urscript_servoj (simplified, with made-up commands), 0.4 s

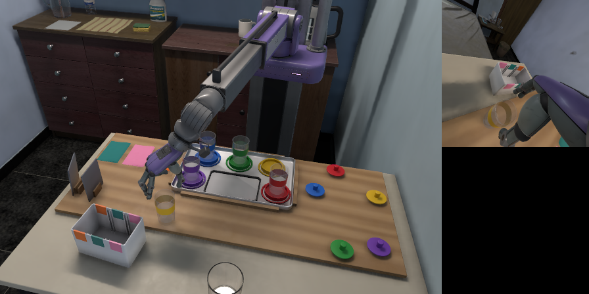R joints 7 88 311 -26 -61 48, 923 -162 978, 0 0 -100, 68 -73 0, 76, tips 15 2 122, 24 93 122, 6 93 123, -8 31 79, -18 32 71. Torso joints 704. Base. Camera 1564 181 1662, -77 -22 -60, -29 96 2
servoj([0.1155, 1.5403, 0.311, -0.4605, -1.0695, 0.8343])
rq_move(46)
set_thumb([0.015, 0.002, 0.122])
set_index([0.024, 0.093, 0.122])
set_middle([0.006, 0.093, 0.123])
set_ring([-0.008, 0.031, 0.079])
set_little([-0.018, 0.032, 0.071])
set_torso([0.704])
set_base([0.000, 0.000, 0.0000])

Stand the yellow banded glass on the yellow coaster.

servoj([0.1152, 1.5309, 0.313, -0.4638, -1.0583, 0.8413])
rq_move(50)
set_thumb([0.015, 0.003, 0.122])
set_index([0.024, 0.091, 0.123])
set_ring([-0.008, 0.031, 0.078])
